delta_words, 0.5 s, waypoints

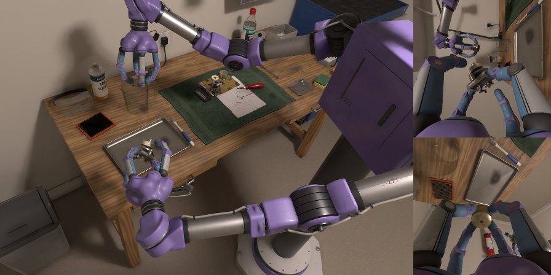R -185 706 891, -2 94 -33, 31 -31 -90, 41, tips 0 -31 178, 30 1 178, 0 29 178, -31 1 177. L -119 734 558, -25 5 97, 69 71 14, 38, tips 0 27 176, 60 0 179, -2 -30 178, -59 0 178. Camera 993, 8 75 66, 99 -10 0

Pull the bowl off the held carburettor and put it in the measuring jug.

R left 39 down 35 away 117 tipaway 15 cw 24 tipright 6 close 14t500533480i455500469m501457470r545497469 L left 3 up 6 tipnear 13 cw 5 tipleft 36 close 15t500472484i500500500m501551456r500500500
